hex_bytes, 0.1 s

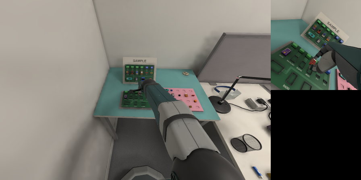R 31 537 437, -11 99 4, 1 -4 100, 12, tips 15 27 124, 15 64 125, 6 43 65. Base. Head 83 49. Camera 605, 0 76 65, 100 0 0

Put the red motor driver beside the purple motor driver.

800800800800800800FFF80080080080080080080080080071D800800800800
